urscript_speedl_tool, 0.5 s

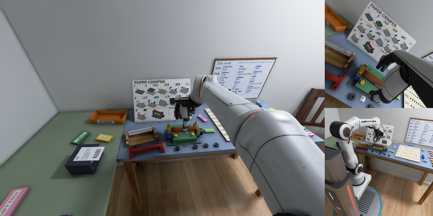R 107 433 530, -1 100 -1, -15 1 99, 84, tips 21 14 176, 34 118 178, 9 119 178, -14 57 94, -31 55 84. Base. Camera 577, 0 54 84, 100 0 0

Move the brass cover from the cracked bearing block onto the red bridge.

speedl(in_tool([-0.195, 0.047, 0.042, 0.00, 0.01, 0.07]), a=5)
rq_move(98)
set_thumb([0.000, 0.000, 0.000])
set_index([0.000, 0.000, 0.000])
set_middle([0.000, 0.000, 0.000])
set_ring([0.000, 0.000, 0.000])
set_little([0.000, 0.000, 0.000])
set_base([0.000, 0.000, 0.000])
